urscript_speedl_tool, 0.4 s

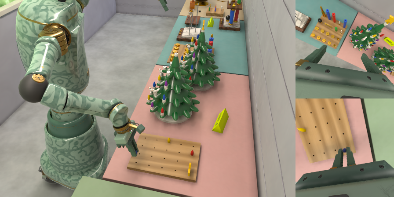R -58 828 773, 30 95 -8, -29 1 -96, 12. L 100 497 1592, 50 87 -1, 0 -1 -100, 110. Base. Camera 901, 0 59 81, 100 1 0

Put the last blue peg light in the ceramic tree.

speedl(in_tool([-0.015, -0.181, -0.107, -0.10, 0.01, 0.30]), a=5) # right
rq_move(241) # right
speedl(in_tool([0.000, 0.000, 0.000, 0.00, 0.00, 0.00]), a=5) # left
rq_move(0) # left
set_base([0.000, 0.000, 0.000])
